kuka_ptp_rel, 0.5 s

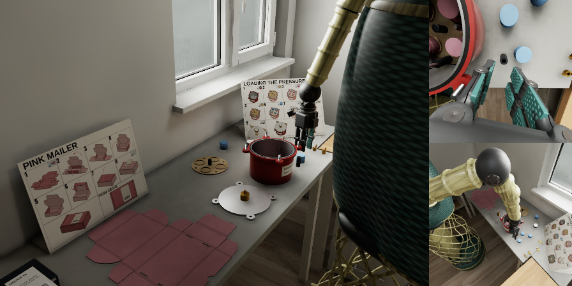R joints 118 23 6 109 -64 -17 40, 649 -327 114, 0 1 -100, 8 -100 -1, 30. Torso joints 838. Base. Camera -343 757 810, 76 -49 -44, -54 -84 0

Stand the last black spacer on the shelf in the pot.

PTP_REL {A1 -5.83, A2 -2.14, A3 -0.79, A4 -3.57, A5 -0.94, A6 3.83, A7 1.71}
